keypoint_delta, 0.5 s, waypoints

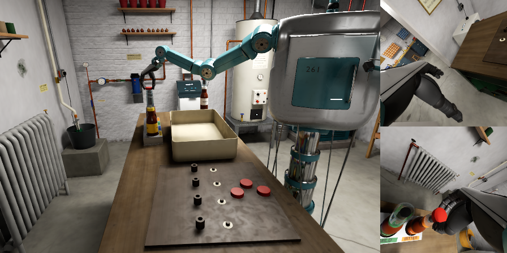R -248 205 1269, 3 100 3, -94 1 35, 37, tips 15 20 124, 24 72 126, 5 72 125. L 507 194 475, 0 100 0, 37 0 93, 96, tips 15 12 123, 21 -106 124, 4 -106 125. Base. Camera 453, -1 34 94, 100 1 0

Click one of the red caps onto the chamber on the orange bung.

R503481503505501489483500497t500494500i500507500m501507499 L500500500 B500500500
